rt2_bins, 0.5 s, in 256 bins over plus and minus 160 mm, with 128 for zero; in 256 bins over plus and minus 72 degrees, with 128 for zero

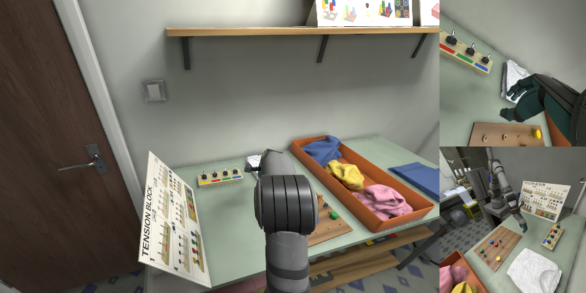R 535 -192 926, 0 0 -100, 90 -45 0, 26, tips 12 20 105, 20 58 105, 6 59 105. Base. Camera 25 135 1482, 80 -22 -56, -27 -96 0

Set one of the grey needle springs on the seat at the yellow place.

0 63 67 126 129 128 117 172 128 128 128 128 128 128 128 128 128 128 128 128
